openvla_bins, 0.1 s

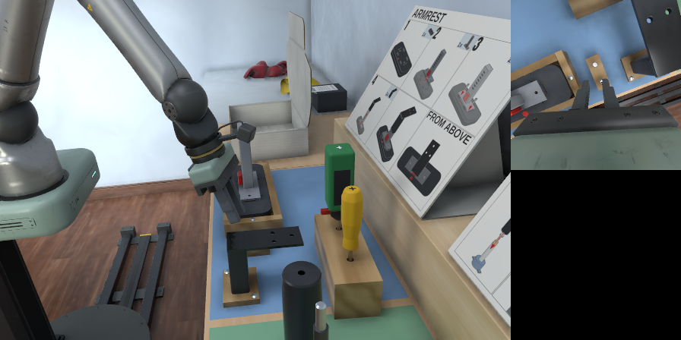R -37 79 754, 37 87 34, -23 44 -87, 22. Camera 485, -7 -90 -44

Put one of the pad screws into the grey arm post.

129 139 130 128 130 127 50
